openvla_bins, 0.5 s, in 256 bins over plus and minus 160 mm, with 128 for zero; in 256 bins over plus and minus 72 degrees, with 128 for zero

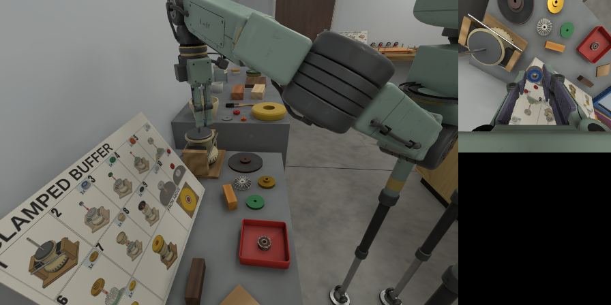R -75 -96 585, 4 85 52, 45 44 -77, 30. Camera 470, -4 -85 -52

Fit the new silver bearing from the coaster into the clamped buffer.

108 60 180 128 128 128 1
